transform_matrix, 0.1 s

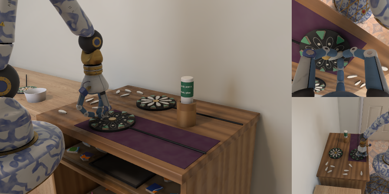R 346 -37 32, 1 1 -100, 2 100 1, 17, tips 0 -18 133, 13 8 132, -14 9 133. Base. Camera -233 -760 391, 72 62 -31, 65 -76 -3
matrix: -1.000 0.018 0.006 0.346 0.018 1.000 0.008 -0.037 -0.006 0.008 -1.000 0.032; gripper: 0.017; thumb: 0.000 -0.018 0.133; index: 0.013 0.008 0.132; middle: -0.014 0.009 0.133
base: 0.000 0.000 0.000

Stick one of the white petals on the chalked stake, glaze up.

matrix: -1.000 0.000 0.001 0.340 0.000 1.000 0.001 -0.041 -0.001 0.001 -1.000 0.022; gripper: 0.002; thumb: 0.000 -0.014 0.131; index: 0.011 0.006 0.131; middle: -0.010 0.004 0.130
